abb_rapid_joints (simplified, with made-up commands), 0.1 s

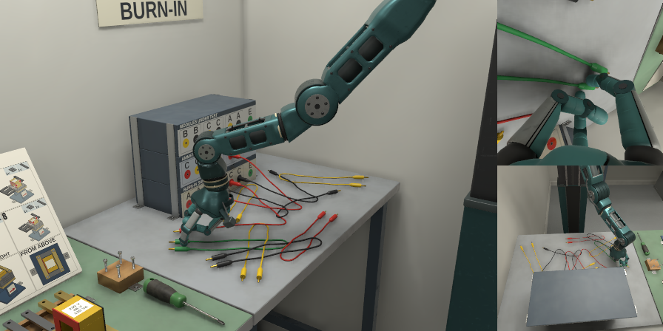R joints -32 33 40 -1 -83 -6, 512 277 862, 39 31 -86, 68 54 50, 29, tips 0 30 106, 17 10 152, -17 10 153. Torso joints 836. Base. Camera -239 1079 1441, 55 -77 -34, -82 -58 -1
MoveAbsJ [-32.0,33.4,40.2,-1.1,-83.4,-6.1], v10, fine, tool0;
g_MoveTo 29.1;
Set_thumb [0.0,29.6,105.9];
Set_index [16.7,9.6,152.1];
Set_middle [-17.0,9.8,152.7];
Set_torso [835.6];
Set_base [0.0,0.0,0.0];

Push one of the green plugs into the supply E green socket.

g_MoveTo 19.5;
Set_thumb [0.0,29.5,106.1];
Set_index [6.7,4.7,153.1];
Set_middle [-9.1,4.8,152.7];
Set_base [0.2,0.0,0.0];
